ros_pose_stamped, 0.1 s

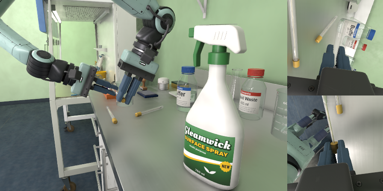R 374 -263 97, -21 36 -91, 64 -65 -41, 13. L 454 -171 94, 64 -65 -41, 29 -30 91, 9. Camera -85 -548 240, 87 43 -25, 44 -90 -1
right_pose: {position: {x: 0.3738, y: -0.2627, z: 0.0967}, orientation: {x: -0.908, y: -0.360, z: 0.032, w: 0.213}}
right_gripper: {position: 0.0129}
left_pose: {position: {x: 0.4542, y: -0.1711, z: 0.0936}, orientation: {x: 0.777, y: 0.318, z: 0.208, w: 0.501}}
left_gripper: {position: 0.0090}

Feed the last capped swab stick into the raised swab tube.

right_pose: {position: {x: 0.3759, y: -0.2610, z: 0.0968}, orientation: {x: -0.908, y: -0.360, z: 0.032, w: 0.213}}
right_gripper: {position: 0.0001}
left_gripper: {position: 0.0005}
